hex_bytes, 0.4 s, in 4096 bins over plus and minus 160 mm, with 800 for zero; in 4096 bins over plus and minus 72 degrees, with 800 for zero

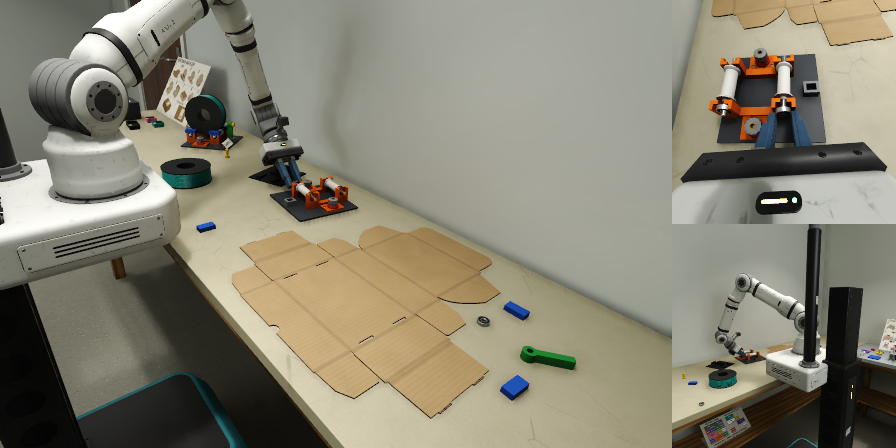R -95 433 1073, 42 70 -58, -81 0 -59, 21. Base. Camera 1294, 2 46 89, 100 -5 0

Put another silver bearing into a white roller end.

7FF80780A7EC7FD816FFF800800800
